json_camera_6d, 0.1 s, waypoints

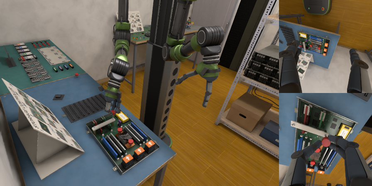R -139 94 888, -7 82 57, 42 -49 76, 16, tips 0 -17 145, 12 16 147, -12 16 147. L 226 -4 739, -38 73 56, 64 65 -41, 126, tips 0 75 146, 12 -74 147, -12 -74 146. Base. Camera 702, 7 -82 -57
{"right": {"position": [-0.139, 0.094, 0.888], "rotation": [-0.904, -0.295, 0.310, 0.422, -0.490, 0.763], "gripper": 0.016, "thumb": [0.000, -0.017, 0.145], "index": [0.012, 0.016, 0.147], "middle": [-0.012, 0.016, 0.147]}, "left": {"position": [0.226, -0.004, 0.739], "rotation": [0.669, -0.203, 0.715, 0.638, 0.649, -0.413], "gripper": 0.126, "thumb": [0.000, 0.075, 0.146], "index": [0.012, -0.074, 0.147], "middle": [-0.012, -0.074, 0.146]}, "base": [0.000, 0.000, 0.000]}

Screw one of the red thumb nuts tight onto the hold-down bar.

{"right": {"position": [-0.141, 0.104, 0.895], "rotation": [-0.901, -0.299, 0.315, 0.428, -0.486, 0.762], "gripper": 0.003, "thumb": [0.000, -0.008, 0.142], "index": [0.012, 0.008, 0.144], "middle": [-0.012, 0.010, 0.145]}, "left": {"position": [0.226, -0.004, 0.739], "rotation": [0.669, -0.203, 0.715, 0.638, 0.649, -0.414], "gripper": 0.126, "thumb": [0.000, 0.075, 0.146], "index": [0.012, -0.074, 0.146], "middle": [-0.012, -0.074, 0.146]}, "base": [0.000, 0.000, 0.000]}
